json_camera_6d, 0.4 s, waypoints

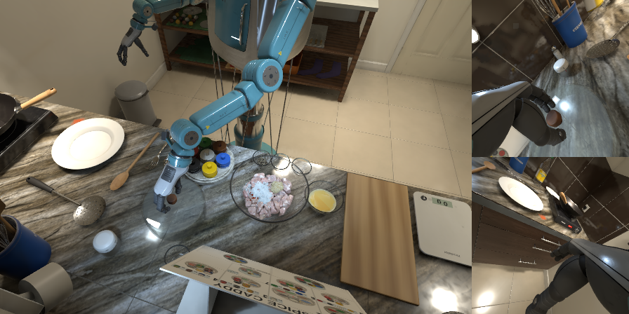R -478 -469 1277, 1 63 78, -79 48 -38, 96, tips 15 -12 123, 21 106 124, 4 106 125. L -195 126 811, 1 63 78, 49 -68 54, 46, tips 15 -16 124, 24 -77 126, 6 -77 126. Base. Camera 796, -1 -63 -78
{"right": {"position": [-0.478, -0.469, 1.277], "rotation": [0.617, 0.609, -0.498, -0.787, 0.483, -0.384], "gripper": 0.096, "thumb": [0.015, -0.012, 0.123], "index": [0.021, 0.106, 0.124], "middle": [0.004, 0.106, 0.125]}, "left": {"position": [-0.195, 0.126, 0.811], "rotation": [-0.874, -0.374, 0.310, 0.485, -0.684, 0.545], "gripper": 0.046, "thumb": [0.015, -0.016, 0.124], "index": [0.024, -0.077, 0.126], "middle": [0.006, -0.077, 0.126]}, "base": [0.000, 0.000, 0.000]}

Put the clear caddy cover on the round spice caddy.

{"right": {"position": [-0.478, -0.469, 1.277], "rotation": [0.617, 0.609, -0.498, -0.787, 0.483, -0.384], "gripper": 0.096, "thumb": [0.015, -0.012, 0.123], "index": [0.021, 0.106, 0.124], "middle": [0.004, 0.106, 0.125]}, "left": {"position": [-0.195, 0.126, 0.811], "rotation": [-0.874, -0.373, 0.310, 0.485, -0.684, 0.545], "gripper": 0.017, "thumb": [0.015, -0.032, 0.124], "index": [0.024, -0.063, 0.126], "middle": [0.006, -0.063, 0.126]}, "base": [0.000, 0.001, 0.000]}
